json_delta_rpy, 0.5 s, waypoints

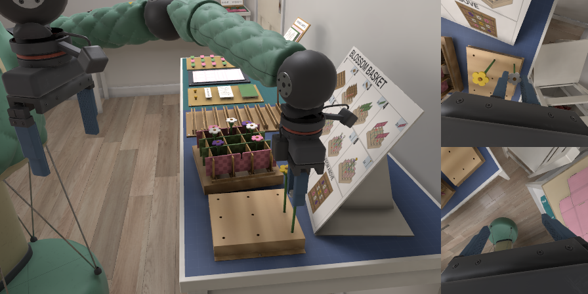R 645 -362 266, 0 0 -100, 0 -100 0, 110. L 961 -201 119, -1 0 -100, 35 -94 0, 26. Camera 985 -756 516, -24 84 -48, 96 26 -3

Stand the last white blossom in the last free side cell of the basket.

{"right": {"position": {"x": 0.1, "y": -0.3, "z": -0.2}}, "left": {"position": {"x": -0.3, "y": 0.4, "z": 0.1}, "rotation": {"roll": 0.1, "pitch": -0.3, "yaw": 0.0}, "grip": 0.19}}
